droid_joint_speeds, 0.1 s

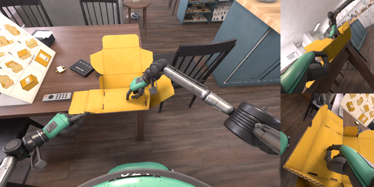R joints 44 24 -54 82 62 -68 -39, 475 -31 770, -3 -14 -99, 19 97 -14, 0, tips 33 78 95, 29 110 121, 6 40 64, -10 38 58, -22 37 55. L joints -25 26 14 100 111 -51 -96, 361 257 754, 41 -43 -80, -56 57 -60, 0, tips 33 -78 95, 29 -109 122, 5 -40 64, -10 -38 58, -22 -38 54. Torso joints 279. Base. Head -4 50. Camera 112 -5 1323, 57 -5 -82, -7 -100 1

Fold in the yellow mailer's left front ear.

[0.00, 0.01, 0.00, 0.00, 0.01, 0.00, -0.01, 1.00, 0.000, 0.000, 0.000, 0.000, 0.000, 0.000, 0.000, 0.000, 0.000, 0.000, 0.000, 0.000, 0.000, 0.000, 0.000, 0.61, 0.69, -0.59, 0.07, -0.71, 0.19, 1.12, 1.00, 0.000, 0.000, 0.000, 0.000, 0.000, 0.000, 0.000, 0.000, 0.000, 0.000, 0.000, 0.000, 0.000, 0.000, 0.000, 0.000, 0.000, 0.000, 0.00, 0.00, 0.00]
